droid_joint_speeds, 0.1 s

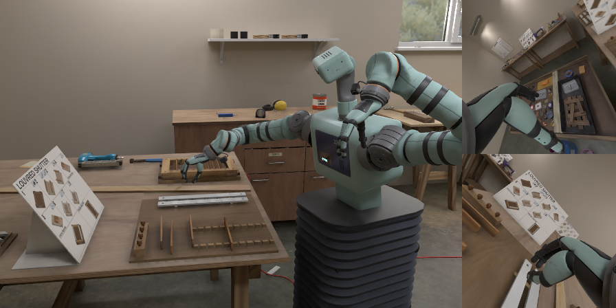R joints 47 68 -34 123 59 -99 102, 548 -290 929, 25 -6 -97, 93 -26 26, 14, tips 12 26 105, 20 53 106, 6 53 106. L joints 150 117 -89 127 146 -131 104, 342 374 1200, 0 0 -100, -94 -34 0, 81, tips 13 10 103, 18 -89 104, 3 -90 105. Torso joints 199. Base. Camera 940 1082 1441, -36 -89 -28, -93 38 0

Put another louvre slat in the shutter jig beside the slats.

[0.59, -0.81, -0.38, -0.06, 0.60, -1.21, 0.78, 0.82, 0.000, 0.000, 0.000, 0.000, 0.000, 0.000, 0.000, 0.000, 0.000, 0.00, 0.00, 0.00, 0.00, 0.00, 0.00, 0.00, 0.00, 0.000, 0.000, 0.000, 0.000, 0.000, 0.000, 0.000, 0.000, 0.000, 0.000, 0.000, 0.000, 0.00]
